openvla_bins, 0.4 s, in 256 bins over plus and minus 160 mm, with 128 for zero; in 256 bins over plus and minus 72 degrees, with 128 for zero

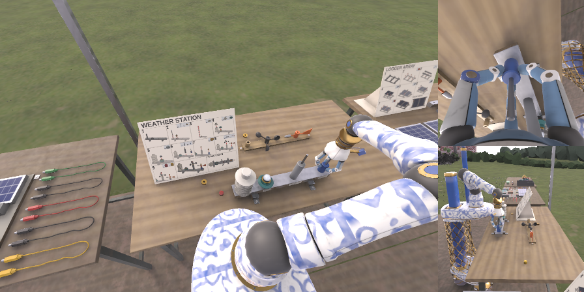R 483 87 793, -1 63 78, -62 60 -50, 26, tips 0 -21 146, 19 11 147, -16 10 146. Base. Head -14 50. Camera 757, 0 -64 -77

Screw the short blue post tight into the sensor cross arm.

128 128 128 127 181 193 18 128 133 124 123 125 123 133 124 122 128 128 128 128 128
